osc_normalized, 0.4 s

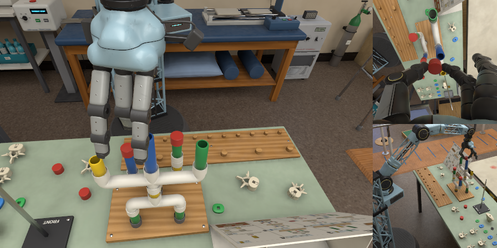R 845 -272 1159, 0 -1 -100, 79 -62 1, 28, tips 0 -27 175, 30 95 176, 0 25 178, -30 94 176. Base. Camera 1156 -356 1421, -63 37 -69, 49 87 2

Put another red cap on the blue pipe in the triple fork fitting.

[0.039, 0.001, -0.006, 0.000, 0.000, 0.000, 0.82, 0.000, 0.000, 0.000, 0.000, 0.000, 0.000, 0.000, 0.000, 0.000, 0.000, 0.000, 0.000, 0.000, 0.000, 0.000]
